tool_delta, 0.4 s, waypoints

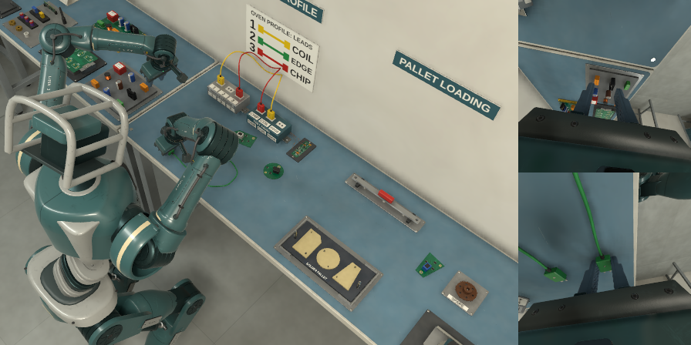R -266 1303 1073, -27 91 31, -72 2 -69, 23. L -316 1171 1258, -31 90 31, -72 0 -70, 37. Base. Camera 2168, 2 80 60, 100 -2 0

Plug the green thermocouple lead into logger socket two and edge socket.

R513498438500500500477 L507500500 B500500500
